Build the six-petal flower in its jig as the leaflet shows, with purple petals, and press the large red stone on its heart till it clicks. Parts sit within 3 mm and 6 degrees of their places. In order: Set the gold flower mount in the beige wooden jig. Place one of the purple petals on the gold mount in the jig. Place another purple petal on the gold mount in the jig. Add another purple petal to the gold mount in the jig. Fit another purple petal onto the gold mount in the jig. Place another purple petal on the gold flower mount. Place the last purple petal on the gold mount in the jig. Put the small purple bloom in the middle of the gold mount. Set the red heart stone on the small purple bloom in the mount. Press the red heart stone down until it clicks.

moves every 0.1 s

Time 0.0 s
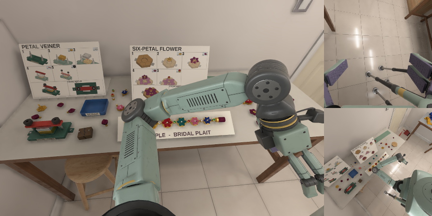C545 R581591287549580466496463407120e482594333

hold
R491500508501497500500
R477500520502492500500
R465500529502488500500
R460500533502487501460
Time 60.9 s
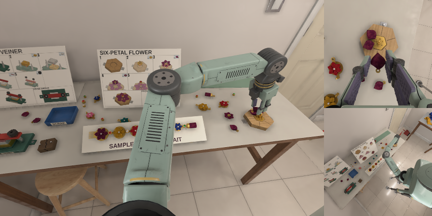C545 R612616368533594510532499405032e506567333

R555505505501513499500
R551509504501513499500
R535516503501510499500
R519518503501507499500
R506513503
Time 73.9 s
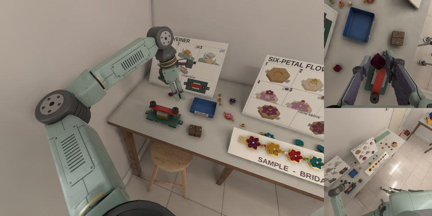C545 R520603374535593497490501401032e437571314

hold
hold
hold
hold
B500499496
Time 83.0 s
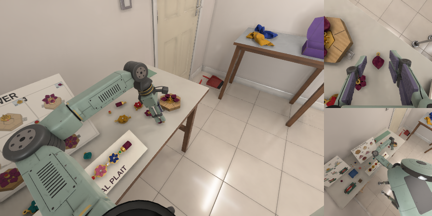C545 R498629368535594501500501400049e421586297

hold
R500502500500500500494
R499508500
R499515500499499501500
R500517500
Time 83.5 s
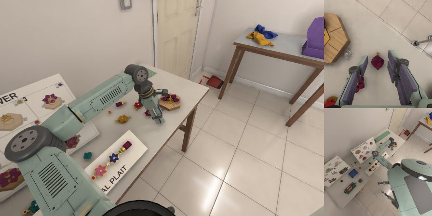C545 R498633368534594500501499400043e421587297

R500515500
R500512500
R500507500
R500503500
hold
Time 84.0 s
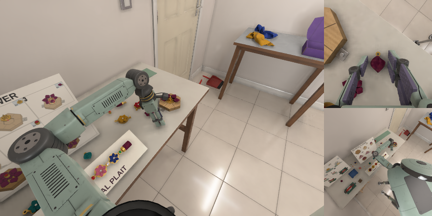C545 R498637368534594500501499400043e421589297

R500501500500500500487
hold
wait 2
R500501500
hold
R500501500500500500497
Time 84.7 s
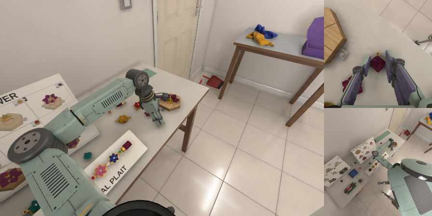C545 R498637368534594500501499400032e421589297

hold
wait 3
R500489501500496500500
R501478502500491500500
R502473506501486500500
R504477511500483500500e502489504
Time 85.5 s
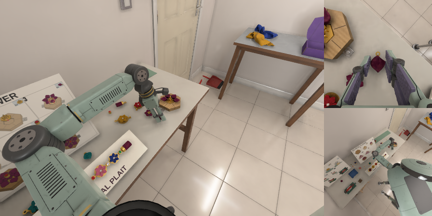C545 R498630369534594504513500401032e421585297

R505480517500481500500
R507485521500482500500
R508488524500482500500
R508492524500482499500
R508495525501481500500
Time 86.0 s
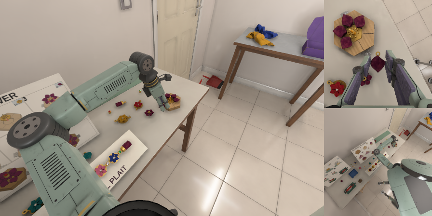C545 R502622378531594513542499409032e425579303

R508496526501481500500
R508498525500482500500
R508501525500482500500
R508506524501482500500
R507510521501483500500
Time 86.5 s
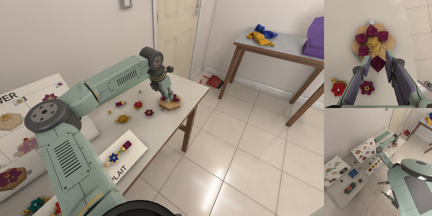C545 R506622393524594524573499431032e433575310

R504516512501488500500
R501519504500494500500
R500513500
hold
hold
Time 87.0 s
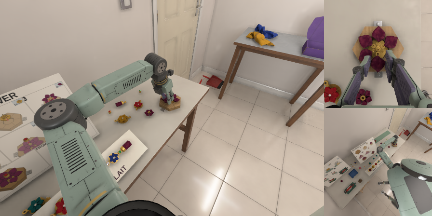C545 R507629396521594527580499440032e434577312

hold
R500501499
R500502499
R500504500
R499504500
R500504500
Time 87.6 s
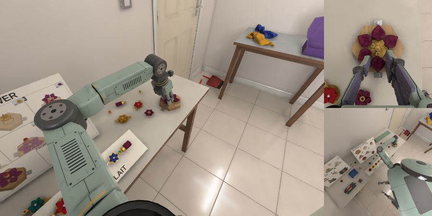C545 R507630396521594527580499440032e434578312

R500503500
hold
hold
hold
R500500500500500500507
hold
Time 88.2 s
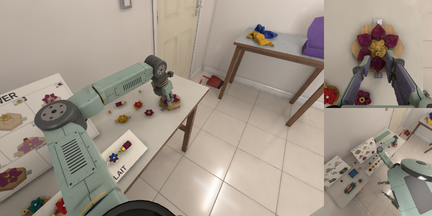C545 R507631396521594527580499440032e434578312

hold
hold
R499491499501498500500
R498474498501495500500
R491462493500491500511
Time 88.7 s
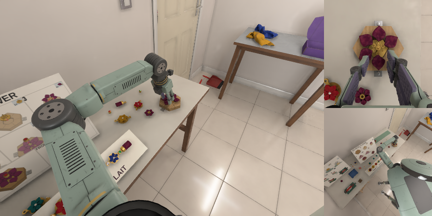C545 R507628396521594528581499442039e434575311

R481460485500486500500
R471468477500483500500
R464478471500482500500e474487469
R460487468500481500500
R457492467500481500500
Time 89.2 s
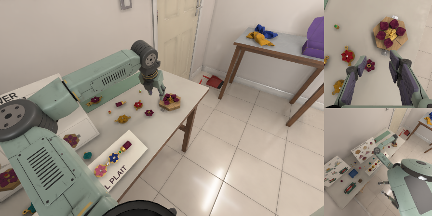C545 R491611383511593534595500470050e423566298

R457496466500482500500
R457499465500481500500
R457501465500481500500
R457501466500482500500
R457500467499482500500
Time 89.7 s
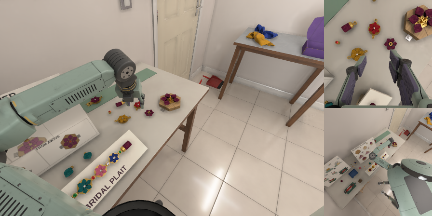C545 R469610365499593537600499504050e410564274

R457500467499481500500
R457500467500481501500e490500457
R457500466500482501500
R461501469500483500500
R469501475500486500500
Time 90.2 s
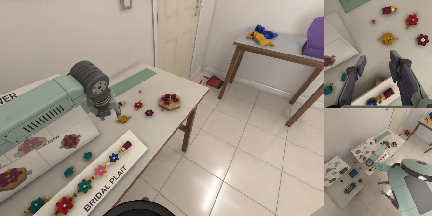C545 R446610347487593535593499536050e406564250

R479500483499491501500
R490500493499496501500
hold
hold
hold
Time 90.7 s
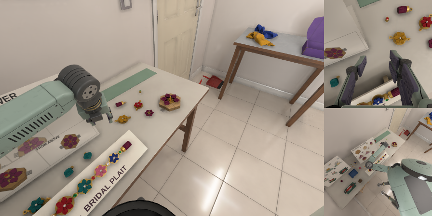C545 R441610343483593534590500544050e405563245

B499501503
B496504510
B492509520
B488515531
B483519541
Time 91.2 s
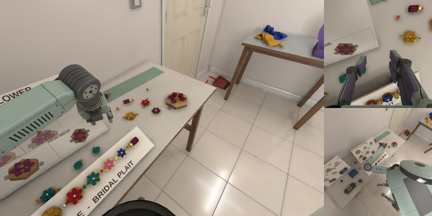C545 R441610343483593533590501544050e405563245

B479523550
B476526557
B473529566
B470531571
B469532574
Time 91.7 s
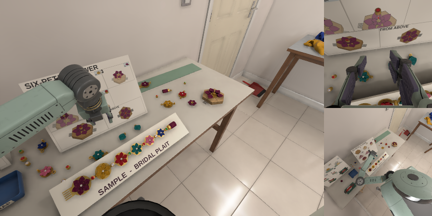C545 R441610343483593533590500544050e406563245

B467534577
B467534578
B467534577
B468533577
B470531572
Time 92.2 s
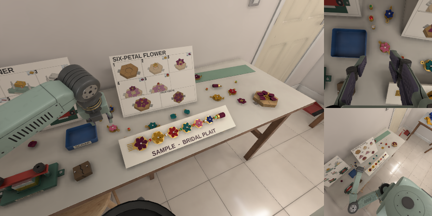C545 R441610343484593534590500544050e406564245

R501500500 B471530569
B474527561
B478524553
B482520546
B486516535
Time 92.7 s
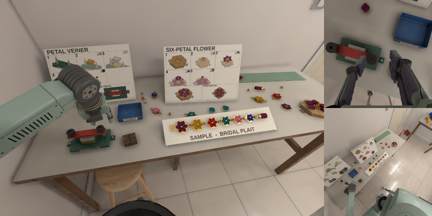C545 R441610343484593534590500544050e404564242

B490512526
B495506514
hold
hold
hold
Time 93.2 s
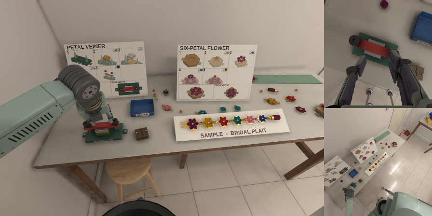C545 R441610343483593534590500544050e405563245

hold
R494500517
R488500535500501500500
R484501547
R482500551500501500500
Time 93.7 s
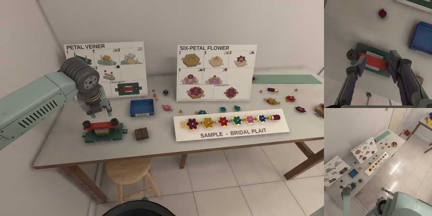C545 R437610355484593533590500543050e406563254

R482502554
R482505553501501500500
R482510553
R483515550501501501500
R484524547
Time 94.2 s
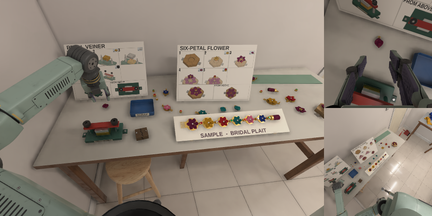C545 R427614383485593533591500542050e411566276

R486532540501501500500
R491533526
R495529513501501500500
R498517504501501501500
hold
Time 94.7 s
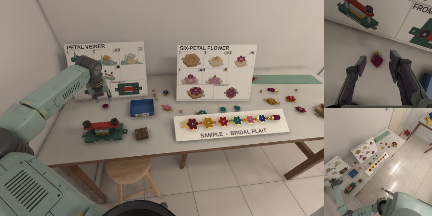C545 R423629395485593533592500540050e414574285

hold
hold
R498508501501501500493
R497516501500503500500
R497519501
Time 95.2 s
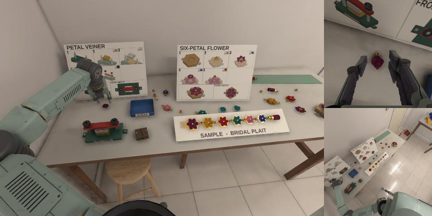C545 R422632395486593534592500538044e414576285

R499515500500502500500
R500512500
R500508500
R500504500
hold
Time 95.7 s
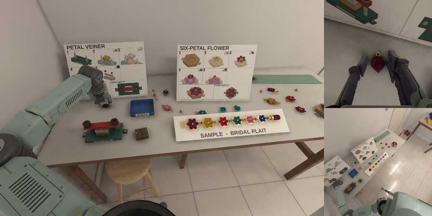C545 R422637395486593535593500537043e413579285

hold
R500501500500500500487
hold
hold
hold
hold
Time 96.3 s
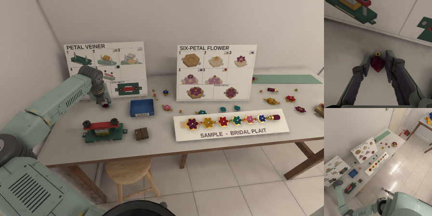C545 R422637395487593535593500537032e413579285

hold
R499501500500500500497
hold
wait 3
R499483499500498500500
R500465498500495500500
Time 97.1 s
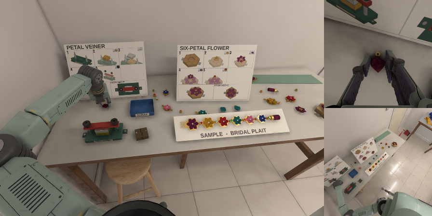C545 R422635395486593535593500538032e413578284

R502451494500493500500
R505449489500492500500
R507452480500492500500
R510457472500492500500e496478483
R514464462500492500500
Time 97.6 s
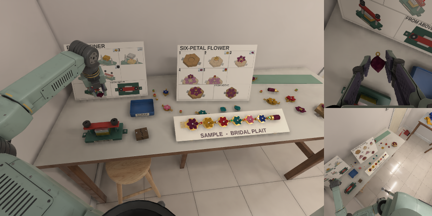C545 R424612388482593533587499549032e413564280

R515475457499492500500
R514487459499493500500
R512495467499494500500
R508499480
hold
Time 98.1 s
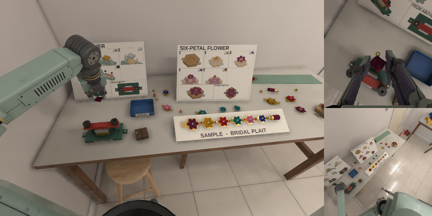C545 R432602369477592531580500559032e410558268

hold
hold
hold
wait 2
R501501501
hold
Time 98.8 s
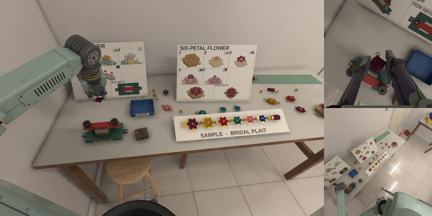C545 R432603369478593530580500559032e410558268

R500500500
hold
hold
B500499498
B501496492
B503491483
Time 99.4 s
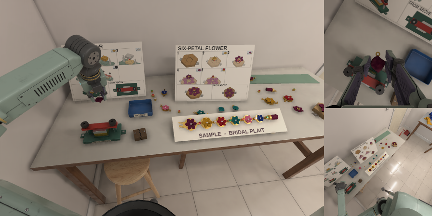C545 R432603369478593530580500559032e409558267

B504486474
B504482466
B505478458
B506474450
B507471444
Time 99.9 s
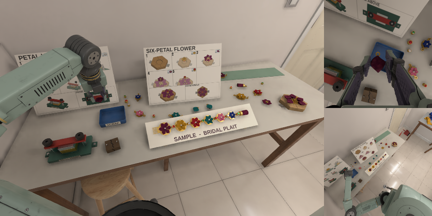C545 R432603369478593530580500559032e410558268

B507468438
B507465433
B508462427
B508461424
B508459420
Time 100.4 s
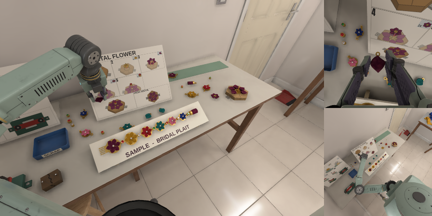C545 R432603369478593530580500559032e406558263

B508458419
B509457418
B509457418
B509458419
B508460423
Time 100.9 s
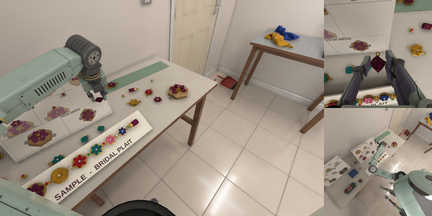C545 R432603369478593530580500559032e406558263

B507461426
B507463430
R500500500501500499500 B507466433
R500500500 B507469439
B507473447
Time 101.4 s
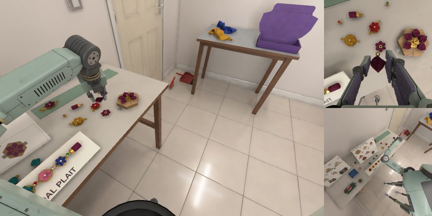C545 R432603369478593531580499560032e407558265

B506477455
B505481462
B503485470
B503489478
B502493487
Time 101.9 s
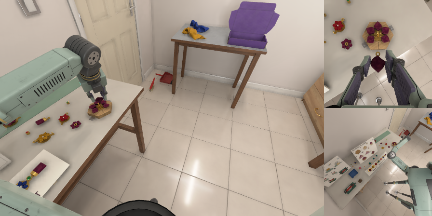C545 R432603369478593531580499560032e409558267

R499500500500500500500
hold
hold
hold
hold
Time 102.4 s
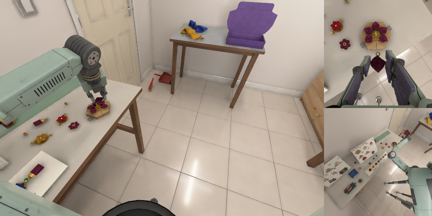C545 R432603369478593531580499560032e410558268

R489504512
R478509524500499500500
R474523528
R478535525500499500500
R484545518500499501500
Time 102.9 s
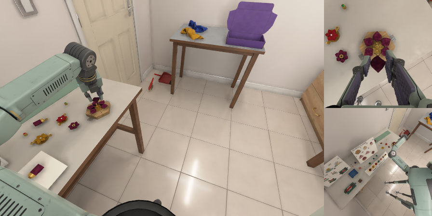C545 R421614380478593530579500561032e411563274

R491547510500499501500
R497540504
R499527500
R500514499
hold
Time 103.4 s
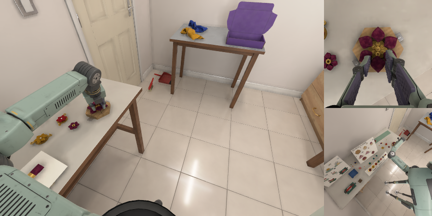C545 R420629381477593529579500561032e410572276

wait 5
R499500499
hold
hold
hold
R501501501
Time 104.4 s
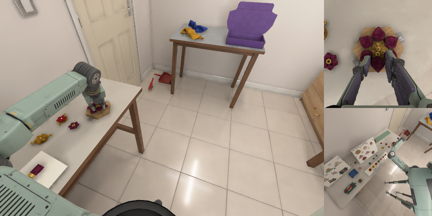C545 R420629381477593529579500561032e410572276

R501502501
R500504500
R500504500
R500504500
R500503500
